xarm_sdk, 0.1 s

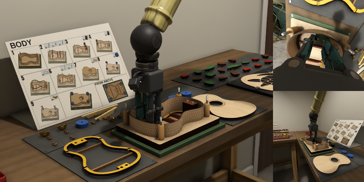R 591 -18 949, 0 0 -100, 97 -23 0, 31. Base. Camera -67 938 1437, 56 -76 -33, -81 -58 -4
arm.set_servo_cartesian([590.6, -18.1, 949.0, -179.9, -0.1, 76.5])
arm.set_gripper_position(238)
base.move(0.0, 0.0, 0.0)

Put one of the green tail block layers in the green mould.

arm.set_servo_cartesian([591.0, -17.9, 943.6, -180.0, -0.1, 76.5])
arm.set_gripper_position(0)
